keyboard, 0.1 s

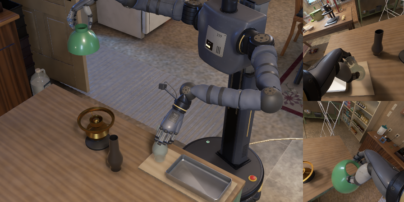R -316 867 1639, 1 95 -31, -100 0 -6, 52, tips 15 12 124, 21 80 125, 5 80 125, -12 73 122, -28 75 109. L 34 1136 1208, -31 94 12, 37 0 93, 32, tips 15 -22 124, 21 -68 126, 4 -71 125, -12 -63 122, -28 -65 110. Camera 1288, 0 62 79, 100 0 0

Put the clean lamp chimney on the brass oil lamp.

R> x15 L> a6 r17 w3 e1 x15
